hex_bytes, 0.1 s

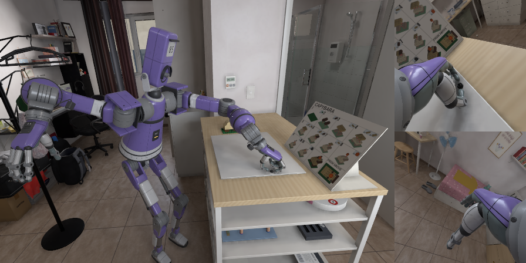R -482 288 498, 0 100 -1, -7 -1 -100, 96, tips 15 -12 123, 21 106 124, 4 106 125, -13 107 122. L 321 546 779, 0 100 0, -96 0 26, 15, tips 17 -25 106, 18 -68 108, 6 -43 74, -10 -40 66. Base. Camera 553, -2 38 93, 100 6 0

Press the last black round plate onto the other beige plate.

800800800800800800000800800800800800800800800800800800800800800800800800800E9D8017E0800800820800800800800800800800800800800
